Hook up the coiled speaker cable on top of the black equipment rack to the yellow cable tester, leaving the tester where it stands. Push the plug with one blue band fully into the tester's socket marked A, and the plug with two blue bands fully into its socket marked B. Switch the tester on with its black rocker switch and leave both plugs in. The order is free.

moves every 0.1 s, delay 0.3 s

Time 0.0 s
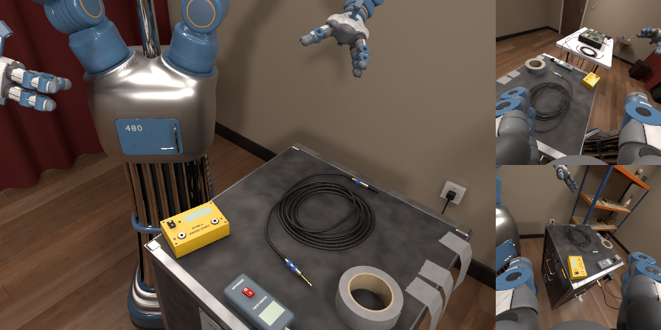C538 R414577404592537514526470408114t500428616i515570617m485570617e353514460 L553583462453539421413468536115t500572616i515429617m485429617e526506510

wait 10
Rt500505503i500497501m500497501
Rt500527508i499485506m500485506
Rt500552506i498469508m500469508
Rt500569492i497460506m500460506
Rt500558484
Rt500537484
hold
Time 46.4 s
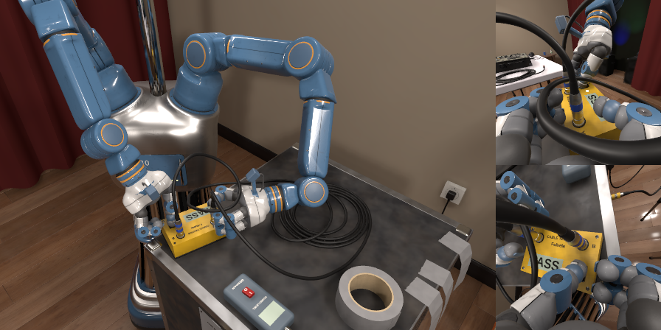C538 R460648391553581477426532441005t500500614i515528595m485528595e401549449 L484646394403506477477504597034t500529608i515473609m485473609e539588462

R476469503 L528497508502500491500
R471468503 L536495510503500488500
R468470502 L541492511503500486500
R470473502 L540483510504500483500
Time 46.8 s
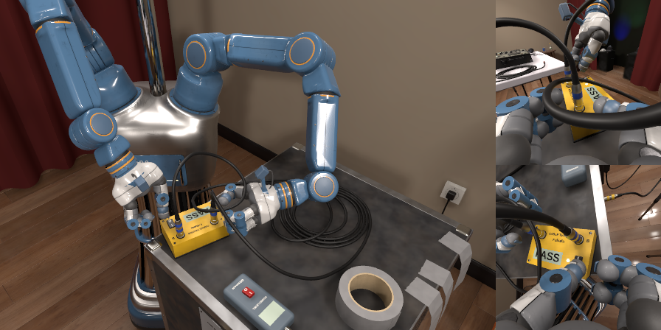C538 R454641391553582478426532441007t500498615i515528595m485528595e399545452 L492646396404513477477504597034t500529608i515473609m485473609e539586464

R472476502 L536473508504500482500
R476480502 L530466507504501483500
R480485502 L526465507504501484500t500499500
R486489501 L521468505503500486500i499500500
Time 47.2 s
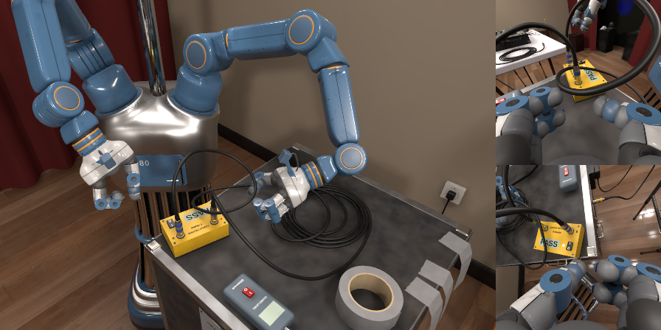C538 R441629392553582478426532441006t500498615i515528595m485528595e391536460 L509640400409536478478504597034t500529608i516473609m485473609e539575469

R490492501 L517473504503500489500
L512480503502500492500
L508486502501500495500
R500500500 L504493501501500498500
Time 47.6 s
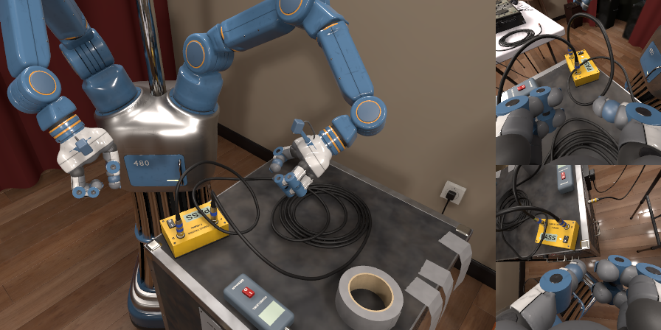C538 R432622393553582478426532441006t500498615i515528595m485528595e386533465 L520625402420557481479504598033t500529607i515473609m485473609e534559474

hold
hold
hold
hold
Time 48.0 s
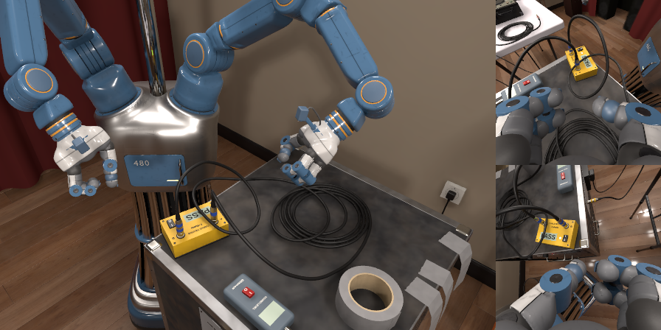C538 R432622393553582478426532441006t500498615i515528595m485528595e385532466 L523620403424562482479503598033t500528607i515473609m485473609e531555475

hold
hold
hold
hold
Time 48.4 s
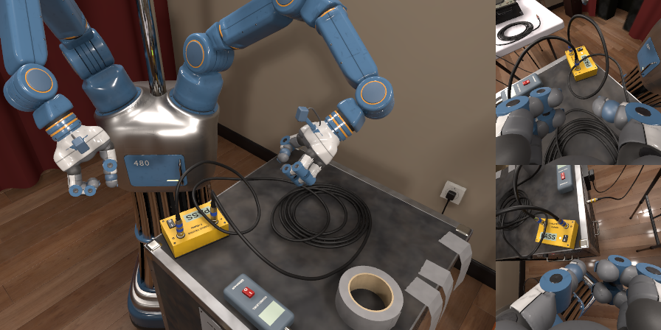C538 R432622393553582478426532441006t500498615i515528595m485528595e385532466 L523620403424562482479503598033t500528607i515473609m485473609e531555475

hold
hold
hold
hold
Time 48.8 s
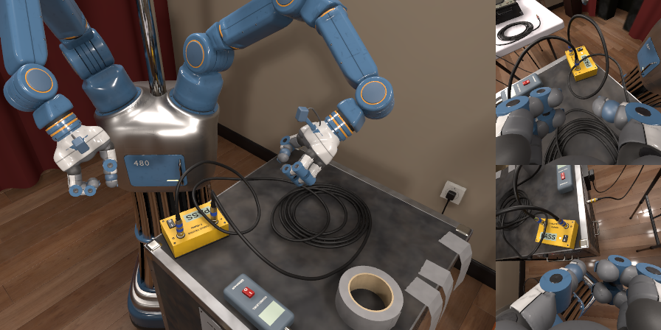C538 R432622393553582478426532441006t500498615i515528595m485528595e385532466 L523620403424562482479503598033t500528607i515473609m485473609e531555475

done
